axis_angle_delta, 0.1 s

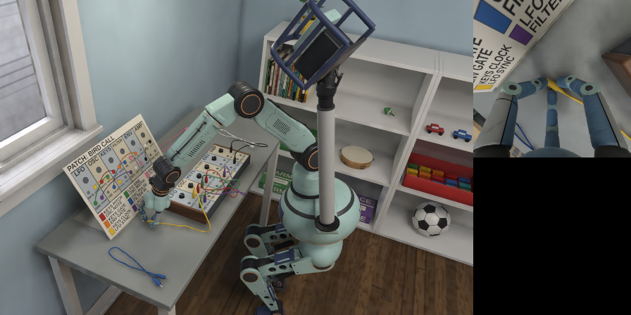R 521 265 759, 28 1 -96, -96 -1 -28, 18, tips 0 -17 146, 15 8 147, -14 8 147. Base. Camera 155 1247 1787, 6 -81 -58, -99 -12 7

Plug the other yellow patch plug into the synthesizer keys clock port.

position: 0.0 0.0 -0.2; rotation: -0.16 0.98 -0.08 0.2; gripper: 1.7; thumb: 0.0 0.0 0.1; index: 0.0 0.0 0.0; middle: 0.0 0.0 0.0
